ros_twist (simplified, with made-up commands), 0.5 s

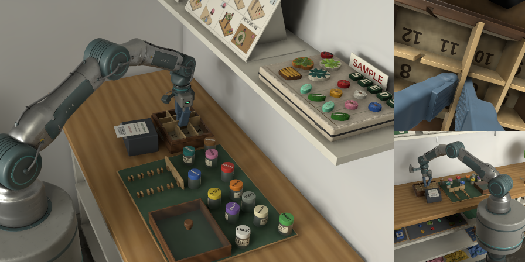R 742 -127 45, 0 1 -100, 64 77 1, 4. Base. Camera -811 -1006 1201, 74 39 -56, 47 -88 1

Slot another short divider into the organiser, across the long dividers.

twist: {linear: {x: 0.000, y: 0.000, z: -0.013}, angular: {x: 0.00, y: 0.00, z: 0.00}}
gripper: {position: 0.000}
cmd_vel: {linear: {x: 0.000, y: 0.000}, angular: {z: 0.000}}
